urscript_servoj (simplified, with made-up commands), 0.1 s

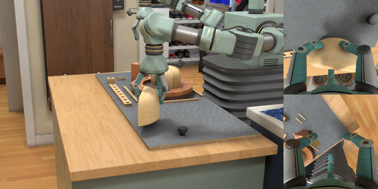R joints 126 61 -104 105 -115 129 -19, 424 -356 201, 0 0 -100, -96 -29 0, 78, tips 0 -47 147, 40 23 147, -40 23 147. L joints 94 42 -81 68 -137 127 92, 594 344 97, 0 0 -100, -36 93 0, 55, tips 0 34 146, 26 -16 145, -37 -20 147. Torso joints 279. Base. Camera 974 1565 479, -26 -93 -28, -96 27 0
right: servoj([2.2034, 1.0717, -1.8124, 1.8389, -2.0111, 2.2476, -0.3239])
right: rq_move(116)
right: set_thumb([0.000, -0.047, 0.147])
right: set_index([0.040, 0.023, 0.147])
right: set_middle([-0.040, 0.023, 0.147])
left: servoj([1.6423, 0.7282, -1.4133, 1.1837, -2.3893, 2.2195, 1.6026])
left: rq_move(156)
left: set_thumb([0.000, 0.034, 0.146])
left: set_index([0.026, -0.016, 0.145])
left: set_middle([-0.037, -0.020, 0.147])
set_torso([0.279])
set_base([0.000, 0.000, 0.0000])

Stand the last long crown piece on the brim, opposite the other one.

right: set_middle([-0.041, 0.023, 0.147])
left: servoj([1.6811, 0.6963, -1.4547, 1.2933, -2.3240, 2.2099, 1.3554])
left: rq_move(182)
left: set_thumb([0.000, 0.023, 0.143])
left: set_index([0.014, -0.017, 0.142])
left: set_middle([-0.014, -0.006, 0.139])
set_base([0.000, 0.000, 0.0003])
